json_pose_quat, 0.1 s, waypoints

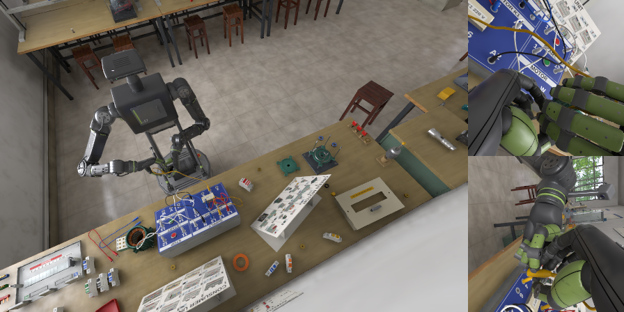R 397 -70 984, 51 43 -74, -46 87 18, 25, tips 15 27 124, 21 67 125, 4 67 125, -13 67 121, -27 70 109. L 403 -74 964, 26 -95 -15, -93 -29 22, 0, tips 16 -36 105, 20 -56 108, 6 -45 63, -10 -43 56, -22 -42 51. Base. Camera 1064 92 2018, -47 19 -86, 44 89 -4
{"right": {"position": [0.397, -0.070, 0.984], "rotation": [0.318, -0.195, 0.912, 0.169], "gripper": 0.025, "thumb": [0.015, 0.027, 0.124], "index": [0.021, 0.067, 0.125], "middle": [0.004, 0.067, 0.125], "ring": [-0.013, 0.067, 0.121], "little": [-0.027, 0.070, 0.109]}, "left": {"position": [0.403, -0.074, 0.964], "rotation": [0.450, 0.653, -0.389, 0.469], "gripper": 0.000, "thumb": [0.016, -0.036, 0.105], "index": [0.020, -0.056, 0.108], "middle": [0.006, -0.045, 0.063], "ring": [-0.010, -0.043, 0.056], "little": [-0.022, -0.042, 0.051]}, "base": [0.000, 0.000, 0.000]}

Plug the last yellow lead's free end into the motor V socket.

{"right": {"position": [0.400, -0.068, 0.983], "rotation": [0.319, -0.195, 0.912, 0.168], "index": [0.021, 0.066, 0.126], "ring": [-0.013, 0.068, 0.122]}, "left": {"position": [0.403, -0.073, 0.964], "thumb": [0.016, -0.046, 0.100], "index": [0.021, -0.044, 0.101], "ring": [-0.010, -0.042, 0.056]}, "base": [0.000, -0.001, 0.000]}
